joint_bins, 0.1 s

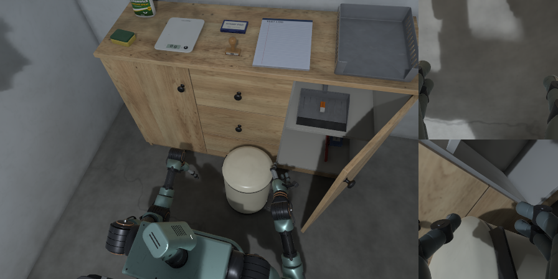R joints -4 32 134 16 -56 162, 559 -280 383, 93 10 -34, -20 -64 -74, 64, tips 0 -41 145, 12 40 147, -12 40 146. L joints 25 0 81 0 -106 90, 543 238 134, 0 0 -100, 0 -100 0, 126, tips 0 75 145, 12 -74 147, -12 -74 147. Torso joints 40. Camera -44 -228 1568, 50 23 -84, 26 -96 -10

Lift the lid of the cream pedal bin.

125 129 126 129 135 128 129 128 128 128 128 128 128 128 128 128 128 128 128 128 128 128 255 128 128 128 128 128 128 128 128 128 128
